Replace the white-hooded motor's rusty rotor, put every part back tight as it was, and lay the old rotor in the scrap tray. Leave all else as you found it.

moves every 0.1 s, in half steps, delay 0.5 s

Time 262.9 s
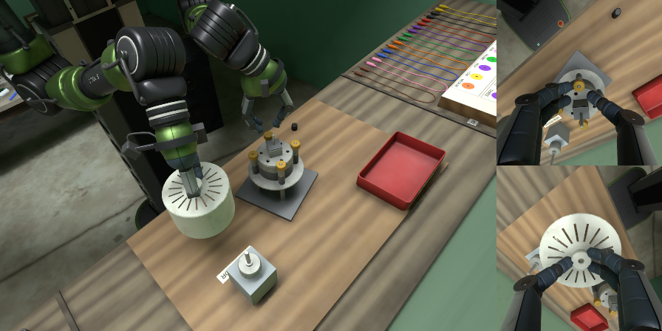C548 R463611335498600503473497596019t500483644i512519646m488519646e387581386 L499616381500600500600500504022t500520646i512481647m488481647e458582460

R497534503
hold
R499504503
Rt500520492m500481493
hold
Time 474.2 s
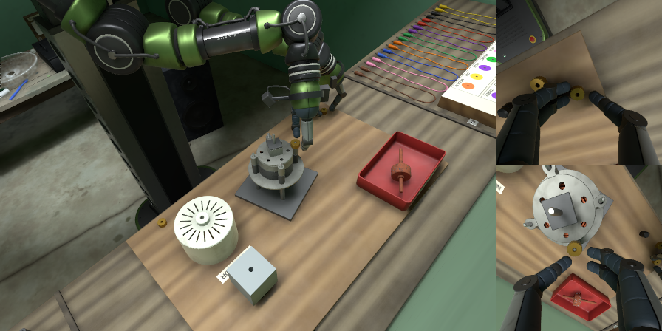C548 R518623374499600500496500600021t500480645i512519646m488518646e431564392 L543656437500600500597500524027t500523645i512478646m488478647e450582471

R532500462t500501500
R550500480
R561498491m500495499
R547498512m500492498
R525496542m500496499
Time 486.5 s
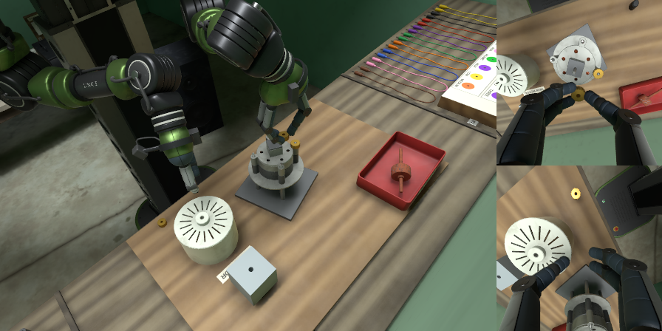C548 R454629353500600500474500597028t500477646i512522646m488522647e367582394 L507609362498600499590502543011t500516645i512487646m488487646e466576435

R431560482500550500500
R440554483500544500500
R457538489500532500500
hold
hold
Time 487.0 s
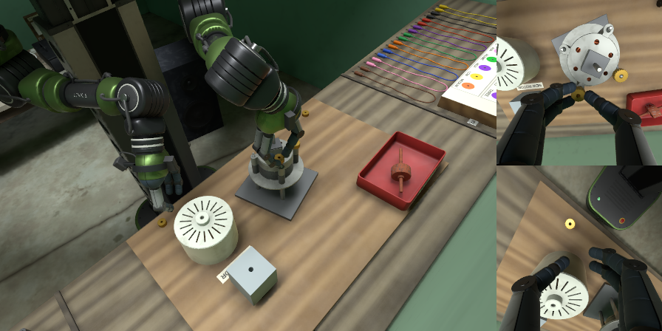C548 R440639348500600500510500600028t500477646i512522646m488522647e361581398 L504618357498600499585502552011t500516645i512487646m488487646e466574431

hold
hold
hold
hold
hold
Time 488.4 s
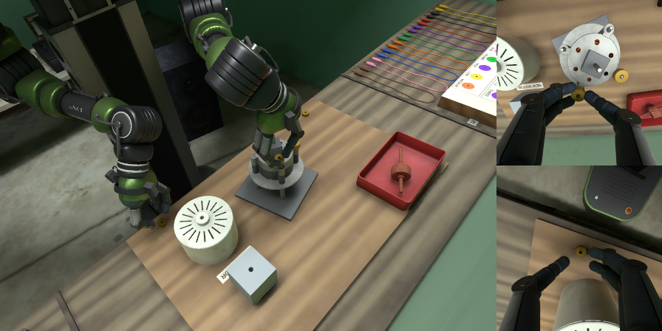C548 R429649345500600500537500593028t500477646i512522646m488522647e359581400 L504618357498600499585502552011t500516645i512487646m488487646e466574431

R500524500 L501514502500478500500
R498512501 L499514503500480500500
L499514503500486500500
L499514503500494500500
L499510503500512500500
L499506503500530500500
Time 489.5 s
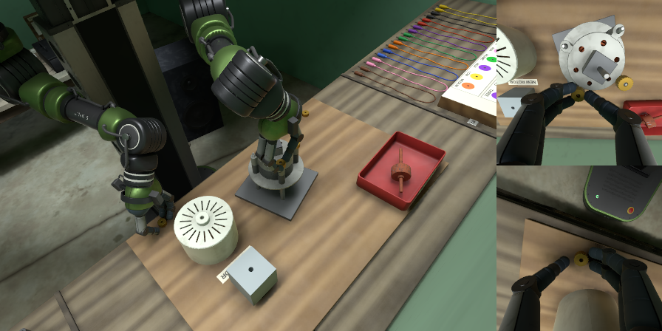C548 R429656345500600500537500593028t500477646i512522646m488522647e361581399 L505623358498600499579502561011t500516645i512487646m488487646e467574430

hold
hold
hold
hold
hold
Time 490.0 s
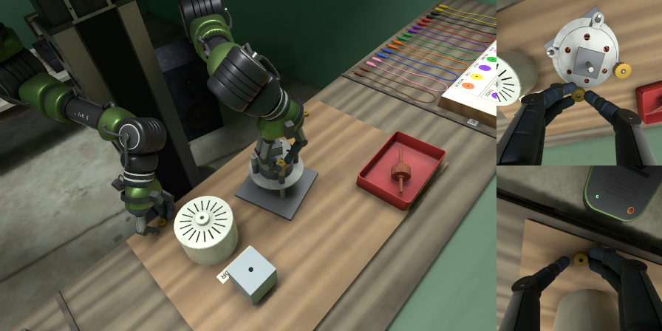C548 R429656345500600500537500593028t500477646i512522646m488522647e360581400 L505623357498600499594502533011t500516645i512488646m488487646e465576434

Lt500497499i500502499m500503499
Lt500499500i500501500m500501500
Lt500502500i500498500m500498500
Lt500503500i500497500m500497500
Lt500503500i500496500m500497500
hold
Lt500500499
Lt500500499i500497500m500498500
L501498502499496498500t500501500
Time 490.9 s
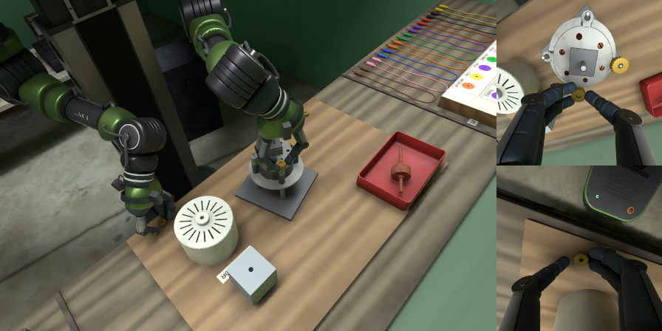C548 R429656345500600500537500593028t500477646i512522646m488522647e361581399 L505623357498600500597502524013t500517645i512487646m488486646e465576436

L503498501500486496500t500501501m500498500
L502500495500478496500
L503500486500472496500
L511498483501476497500
L524498489
L526498505500492500500
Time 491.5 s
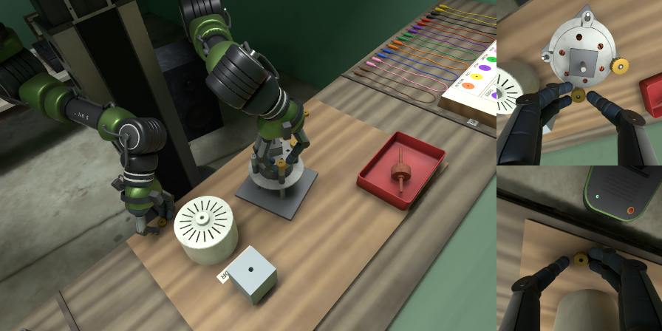C548 R429656345500600500537500593028t500477646i512522646m488522647e361581400 L505623358498600500597502525020t500520645i512482646m488482646e465576436

L512498525
L496498545i500505499
L484500558i500509498
L470500544i500510498
L450502515m500506499
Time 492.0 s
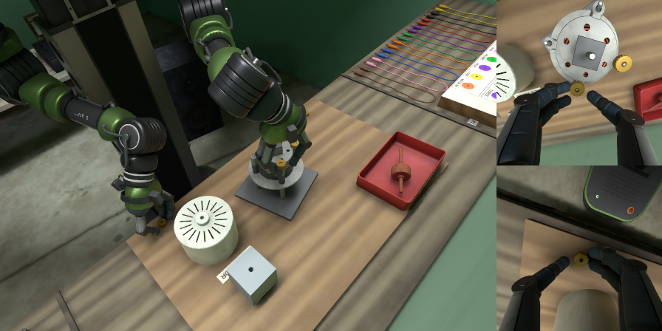C548 R429656345500600500537500593028t500477646i512522646m488522647e361581399 L507623355500600500592500539023t500520646i512478647m488481646e466574431

L454500481i500501500m500510498
L478500459i500499501m500505499
L502500450i500498501m500501500
L516500442
L529498454i500499500
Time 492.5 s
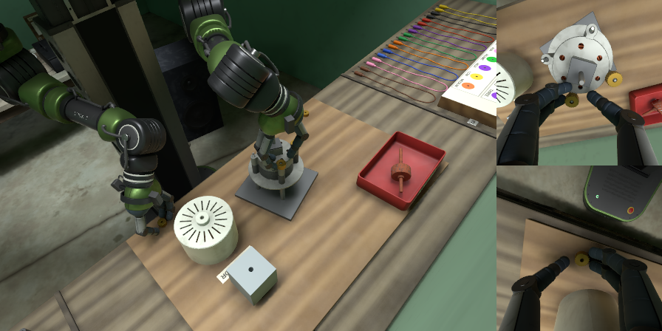C548 R429656345500600500537500593028t500477646i512522646m488522647e360581400 L505623362500600500592500540024t500520646i512482646m488475648e465576437

L542498488t500492498
L541498527
L521498550t500499500
L498498561
L484498564
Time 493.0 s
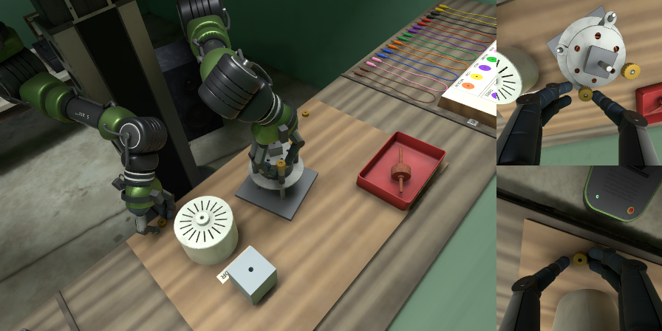C548 R430656345500600500537500593028t500477646i512522646m488522647e361581399 L503623354500600500592500540027t500526647i512482647m488482647e465574431

L471500546i500508498
L451502513m500506498
L455500479i500501500m500509498
L478498459
L502498450i500499500m500501500
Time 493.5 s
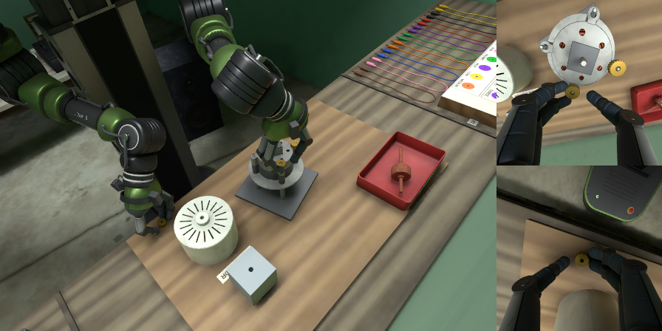C548 R429656345501600500537500593028t500477646i512522646m488522647e360581400 L507623358500600500592500540025t500520646i512476648m488479647e466575433

L516498442
L529498454m500499500
L542498488t500492498
L542498525t500494498
L521498550t500499499
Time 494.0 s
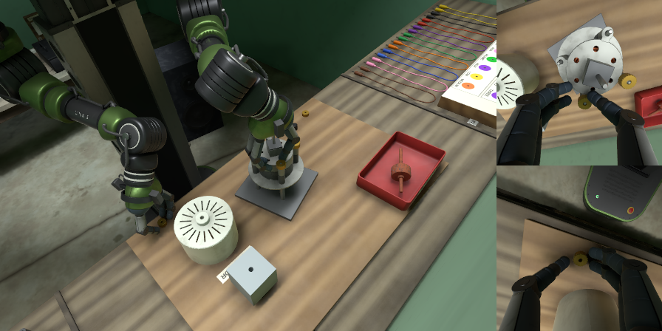C548 R429656345500600500537500593028t500477646i512522646m488522647e361581399 L501623359500600501592500540023t500522646i512481647m488482647e464576435

L500498560
L485500566i500505499
L471500546i500508498
L451502513
L455500479i500501500m500509498
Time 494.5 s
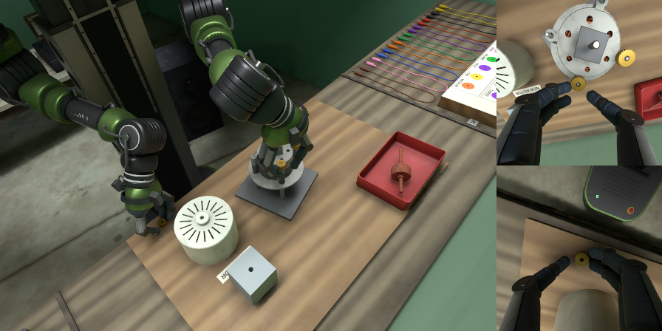C548 R429656345500600500537500593028t500477646i512522646m488522647e361581399 L508623354500600500592500540022t500519645i512479647m488481647e467573429

L477498457
L502498450m500501500
L516498442
L529498454t500495500
L542498488t500492499
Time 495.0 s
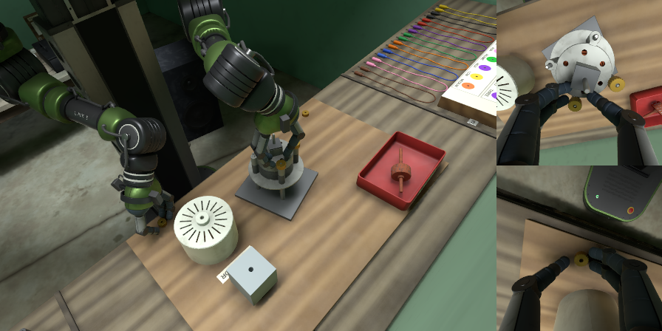C548 R429656345500600500537500593028t500477646i512522646m488522647e360581399 L503623362500600500592500540022t500520645i512482646m488479647e464577438

L540498525t500494499
L521498550t500499500
L500498560
L487500565
L471500546t500501500i500508498
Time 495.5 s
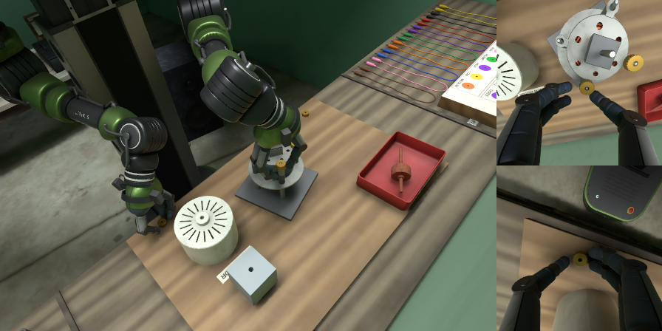C548 R430656345500600500537500593028t500477646i512522646m488522647e361581399 L504623353500600500592500540024t500522646i512481647m488481647e466573429

L451502513
L453500479i500501500m500510498
L477498457m500505499
L504498449m500501499
L519498443m500499500
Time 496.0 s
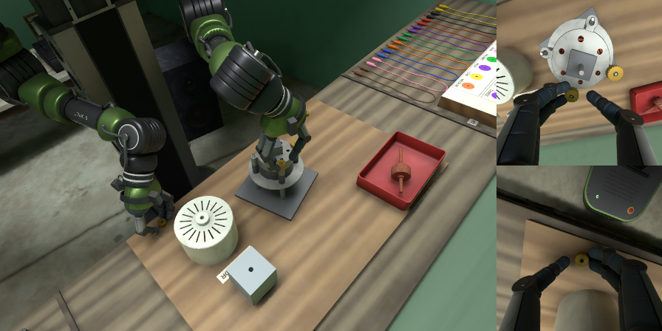C548 R429656345501600500537500593028t500477646i512522646m488522647e360581400 L506623360500600499592500540026t500519646i512479647m488473648e466576435

L529498454t500495499m500499500
L542498488t500492498
L540498525
L521498550t500499500
L498498561
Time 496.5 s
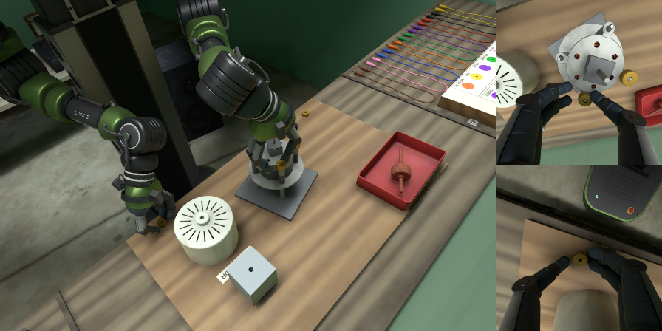C548 R429656345500600500537500593028t500477646i512522646m488522647e361581399 L502623357500600501592499540027t500526647i512481647m488482646e464575434

L485500566
L471500546t500501500i500508498
L451502513i500504499
L455500479i500501500m500509498
L479498457
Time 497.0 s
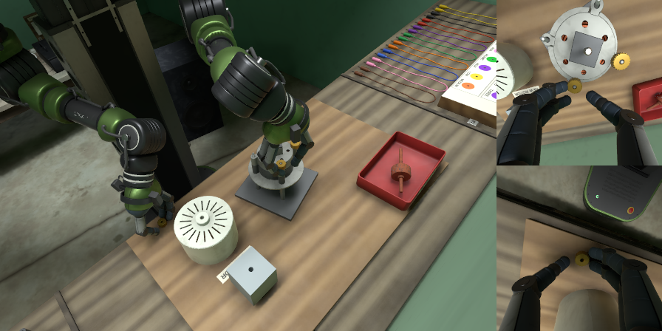C548 R429656345500600500537500593028t500477646i512522646m488522647e360581399 L508623356500600500592500540024t500519645i512475648m488481646e467574431

L504498449i500499500m500501500
L516500442
L528498455t500495499
L542498488t500492498
L541498527
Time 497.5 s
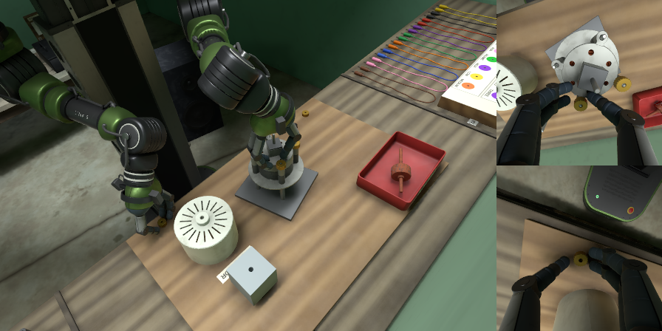C548 R429656345500600500537500593028t500477646i512522646m488522647e361581399 L501623360500600500592500540022t500520645i512482647m488481647e464577437

L521498550t500499500
L500498560
L486498563i500505499
L471500546i500508498
L451502513
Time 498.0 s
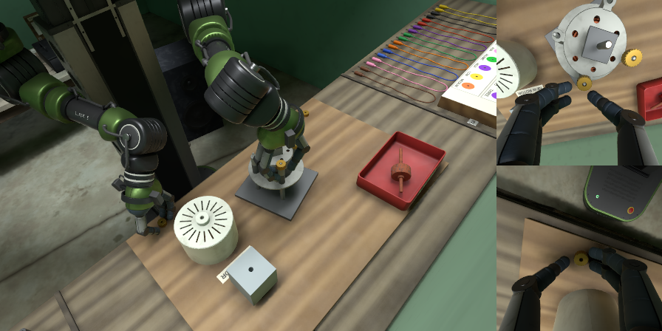C548 R429656345500600500537500593028t500477646i512522646m488522647e361581400 L506623353500600500592500540021t500520645i512481647m488481647e466573428

L453500479i500501500m500509498
L478498459
L502498450m500501499
L518500441
L520498458m500499500
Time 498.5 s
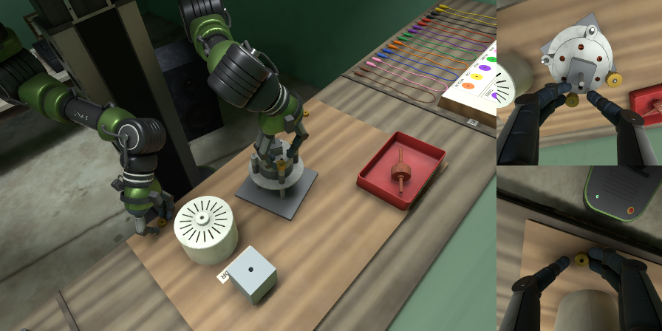C548 R429656345500600500537500593028t500477646i512522646m488522647e360581400 L505623362500600500592500540024t500520645i512481647m488475648e465577437

L517498500t500492498
L513498534t500494498
L508498538t500498500
Rt500499500 L504498526
Lt500501500
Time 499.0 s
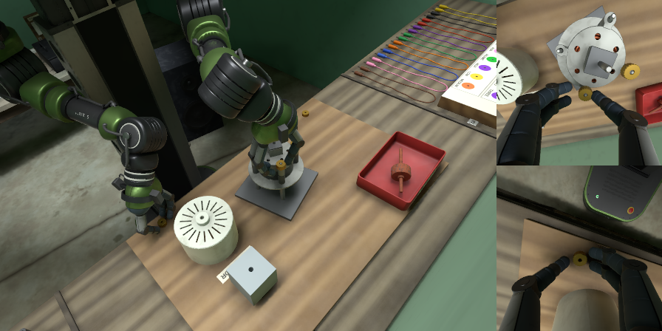C548 R430656345500600500537500593028t500477646i512522646m488522647e361581399 L503623354500600500592500540027t500526647i512481647m488481646e465574431

Lt500501500
hold
hold
hold
Rt500505500i500497500m500496500 L502498493
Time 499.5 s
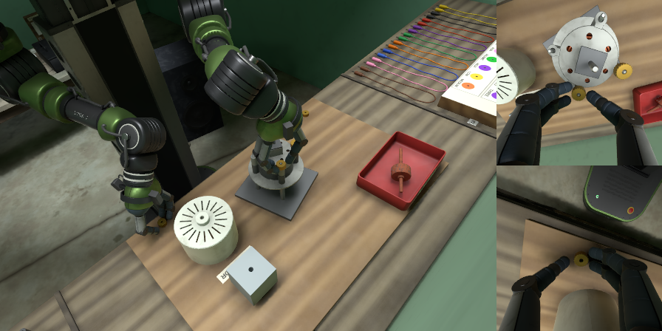C548 R429656345500600500537500593028t500477646i512522646m488522647e360581400 L505623357500600500592500540021t500519646i512481647m488481646e465575433

R499498503498498501500i500496500m500495500 L505498485
Rt500505500m500495500 L518498485
R501500502501500502500t500506500i500496501m500495500 L528498494
Rt500505500i500496501m500495500 L518498514
Rt500505500i500495500m500495500 L503498535
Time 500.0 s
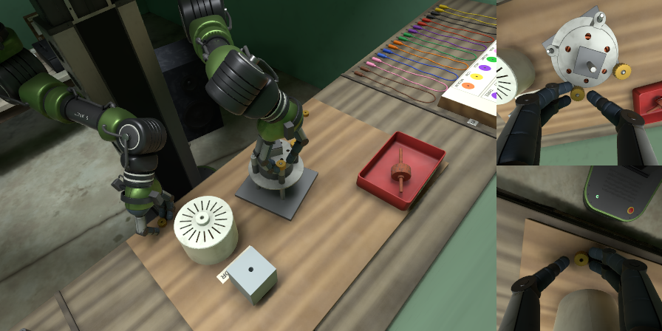C548 R429656345500600500537500593028t500477646i512522646m488522647e361581399 L505623357500600500592500540022t500520645i512481647m488481646e465575433

R501498502500500500500t500501500i500494500m500499500 L490500551i500507498
Rt500502499i500498499m500498499 L479500556i500510497
Rt500505498i500497499m500496499 L460502530i500509497
Rt500508497i500495498m500494498 L447502497i500503499m500509498
L464500469i500499501m500509498
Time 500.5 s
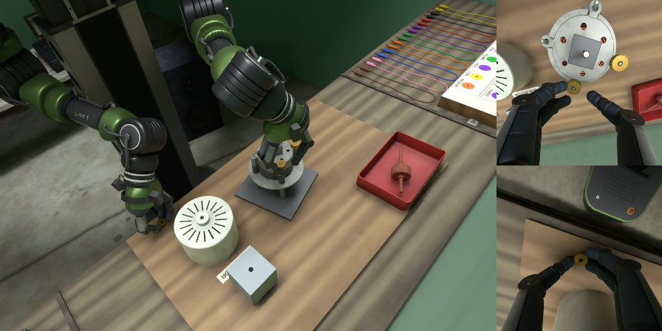C548 R429656345500600500537500593015t500484646i512517647m488515647e361581399 L508623356500600500592500540025t500520645i512474648m488481646e467574431

Ri500494498 L491498454m500503500
R500492500m500494498 L512498448i500498501
R500484500 L523498444m500499500
R498470501 L535498469t500493499m500499500
R496460501 L544498509t500492498
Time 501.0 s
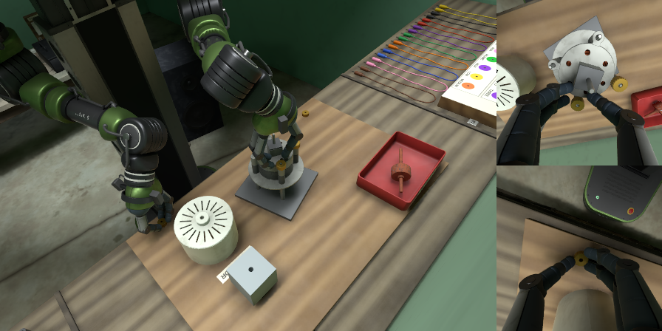C548 R429656345500600500536500593012t500486645i512516647m488514647e361581399 L502623361500600500592500540021t500520645i512483645m488480647e464577437

R497466503 L533498541t500497499
L509498557t500500499
R500488504 L490498562t500501500
L478500560i500507498
L460502530i500507498
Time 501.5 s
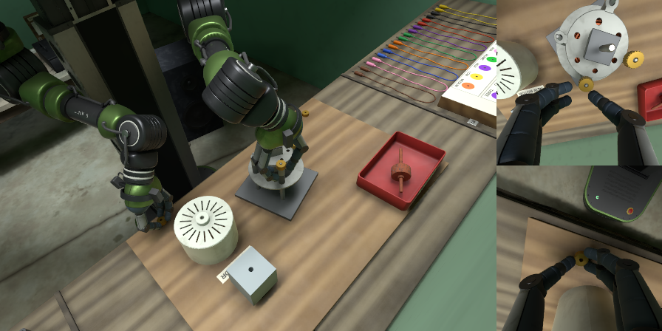C548 R430653345500600500537500593011t500486645i512515647m488514647e361581399 L505623352500600500592500540022t500521646i512481647m488482646e466573429

L449502496i500502499m500508498
L465500466m500508498
L492498452m500502500
R500500500 L511500446
L519498445t500498500i500499501
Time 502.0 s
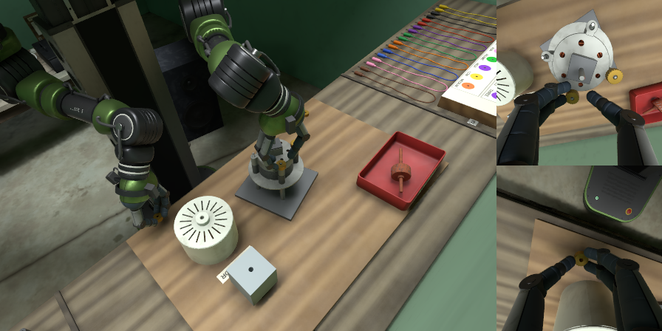C548 R429650345500600500537500593011t500486645i512515647m488514647e360581400 L506623361500600500592500540025t500520645i512480647m488474648e465576436

L519498478t500494499
L516502519t500492499
L511502539t500495499
Lt500499500
L503498518
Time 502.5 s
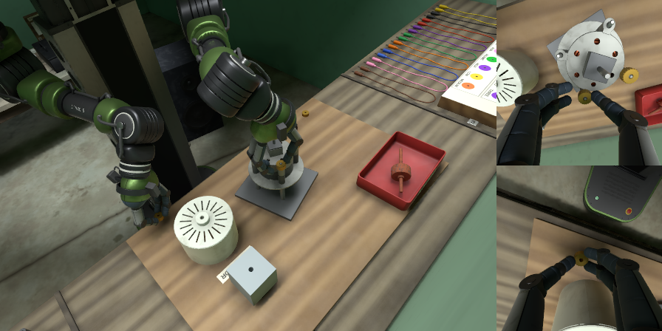C548 R430650345500600500536500593011t500486645i512515647m488514647e360581400 L503623356500600501592499540028t500526647i512482646m488481647e464575433

Lt500501500
hold
hold
hold
hold
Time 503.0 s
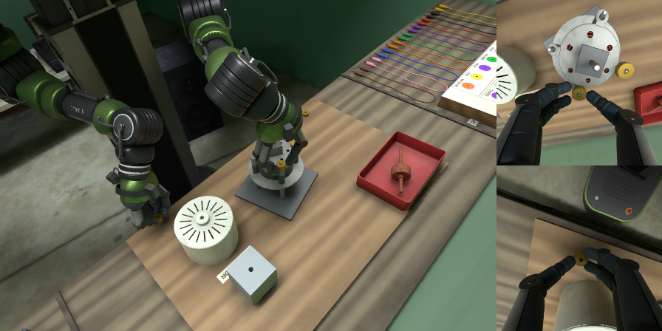C548 R429650345500600500537500593011t500486645i512515647m488514647e360581400 L505623357500600500592500540021t500519646i512480647m488481647e465575433

Lt500495500i500506500m500505500
hold
Lt500495500i500506500m500506500
Lt500495500i500508499m500506500
Lt500499500i500508499m500501500
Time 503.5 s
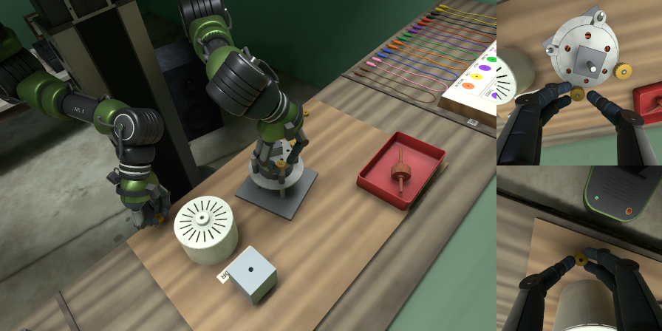C548 R429650345500600500537500593011t500486645i512515647m488514647e360581400 L505623357500600500592500540022t500520646i512480647m488481647e465575433

Lt500500499i500508498m500500499
Lt500500499i500509498
Li500509498
hold
Lt500494498i500506498m500505499
Lt500484493i500513494m500513495
Lt500476488i500521490m500519492
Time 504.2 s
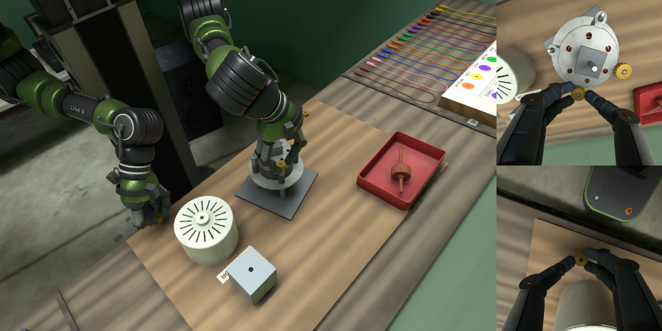C548 R429650345500600500537500593011t500486645i512515647m488514647e360581400 L505623357500600500592500540014t500516646i512484648m488485647e465575433

L501500504500508500500t500475487i500522489m500520491
L501500502500524500500
L501500502500538500500t500477488
L501500502499548498500t500479490i500519491m500517492
L500498500499552498500t500482492i500517493m500516494
L500498500499554498500t500483493i500515494m500515494
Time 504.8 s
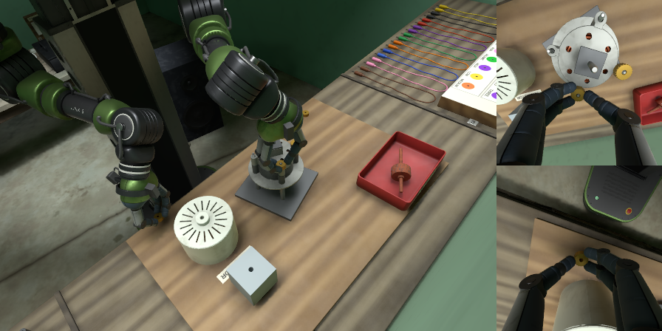C548 R429650345500600500537500593011t500486645i512515647m488514647e360581400 L505623357500600500592500540010t500514645i512487647m488487646e465575433

L500498500500544500500t500484493m500514494
L501498502500528500500
hold
Lt500483492m500515493
Lt500480490i500518492m500517492
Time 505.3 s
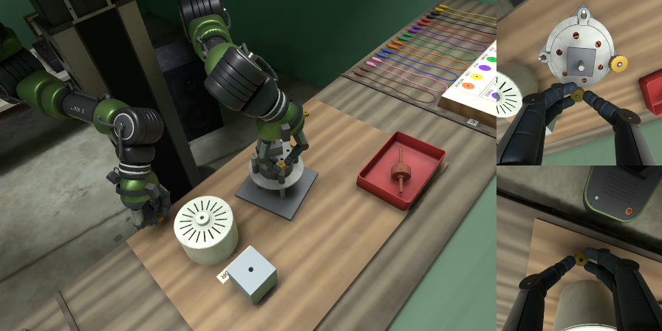C548 R429650345500600500536500593011t500486645i512515647m488514647e360581400 L505623357500600500598500517009t500514644i512488647m488487646e464576437

Lt500478489i500519491m500519491
Lt500479490m500518492
Lt500489495i500510496m500510496
Lt500501500i500500501m500501500
R511490506500492500500 Lt500502500i500498500m500499500
